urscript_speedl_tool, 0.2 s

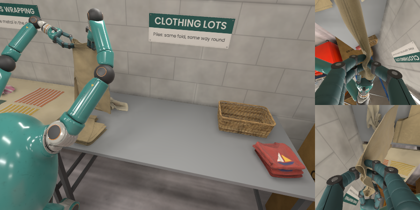R -371 292 1118, -31 77 55, -31 47 -83, 0, tips 0 -15 145, 12 1 146, -12 0 146. L -515 294 1173, 87 48 -9, 31 -42 85, 0, tips 0 5 145, 12 -11 147, -12 -12 146. Base. Camera 828, 2 52 85, 100 -4 0

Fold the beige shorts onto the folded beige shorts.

speedl(in_tool([0.000, 0.000, 0.000, 0.00, 0.00, 0.00]), a=5) # right
rq_move(255) # right
set_thumb([0.000, 0.000, 0.000]) # right
set_index([0.000, 0.000, 0.000]) # right
set_middle([0.000, 0.000, 0.000]) # right
speedl(in_tool([0.000, 0.000, 0.000, 0.00, 0.00, 0.00]), a=5) # left
rq_move(255) # left
set_thumb([0.000, 0.000, 0.000]) # left
set_index([0.000, 0.000, 0.000]) # left
set_middle([0.000, 0.000, 0.000]) # left
set_base([0.000, 0.000, 0.00])
